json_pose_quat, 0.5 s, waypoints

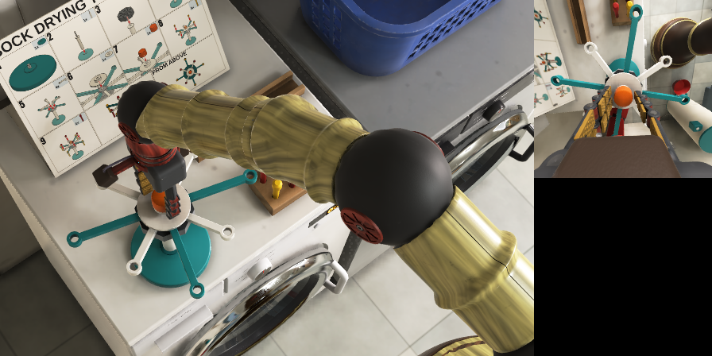R 659 1 260, 0 0 -100, -96 29 0, 46. Base. Camera 253 343 1496, 22 -35 -91, -78 -62 5
{"arm": {"position": [0.659, 0.001, 0.260], "rotation": [0.000, 0.594, -0.804, 0.000], "gripper": 0.046}, "base": [0.000, 0.000, 0.000]}

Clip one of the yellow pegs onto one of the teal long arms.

{"arm": {"position": [0.652, -0.014, 0.292], "rotation": [0.001, 0.637, -0.771, -0.002], "gripper": 0.027}}
